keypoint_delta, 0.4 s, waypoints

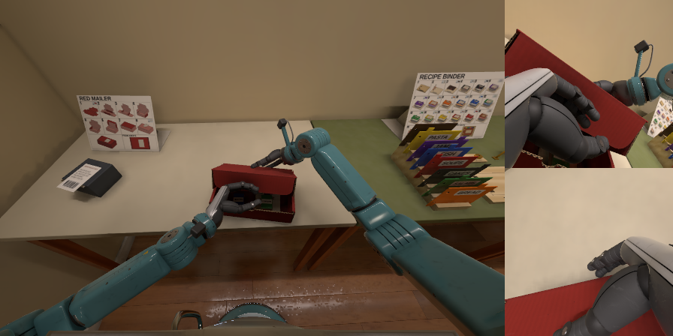R 28 464 428, -84 54 -5, 39 66 65, 90, tips 18 -3 125, 21 102 126, 4 102 126. L 7 415 270, 97 13 19, 18 3 -98, 22, tips 15 -28 124, 21 -65 125, 4 -66 126. Base. Head 0 48. Camera 566, 0 74 67, 100 0 0

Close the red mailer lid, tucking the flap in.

R497505488500511504506496527t492500499i500501500m500500500 L499519493502500494500500503t500500500i500500500m500499500 B501501500 E499500
